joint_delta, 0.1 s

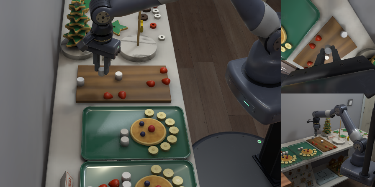R joints 11 52 55 0 73 -56, 632 -114 98, 0 0 -100, 70 -71 0, 24. Torso joints 505. Base. Camera 987 1022 1081, -30 -68 -68, -93 36 5

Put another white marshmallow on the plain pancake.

R460484519500499540499
